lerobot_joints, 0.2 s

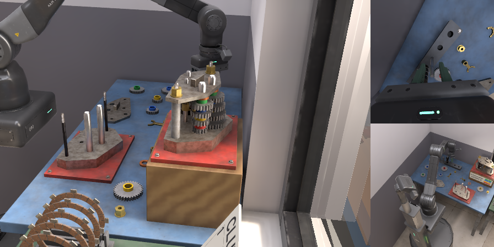R joints -14 55 60 0 65 63, 688 84 102, 0 0 -100, -76 -65 0, 35. Torso joints 472. Base. Camera 748 -1104 566, -10 90 -44, 99 12 3
{"j1.pos": -13.6, "j2.pos": 54.6, "j3.pos": 60.1, "j4.pos": -0.1, "j5.pos": 65.1, "j6.pos": 63.3, "grip.pos": 31, "t1.pos": 471.6, "forward.pos": 0.0, "left.pos": 0.0, "turn_left.pos": 0.0}

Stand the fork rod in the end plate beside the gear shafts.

{"j1.pos": -13.6, "j2.pos": 54.6, "j3.pos": 60.1, "j4.pos": -0.1, "j5.pos": 65.1, "j6.pos": 63.3, "grip.pos": 0, "t1.pos": 471.6, "forward.pos": 0.1, "left.pos": 0.2, "turn_left.pos": 0.0}
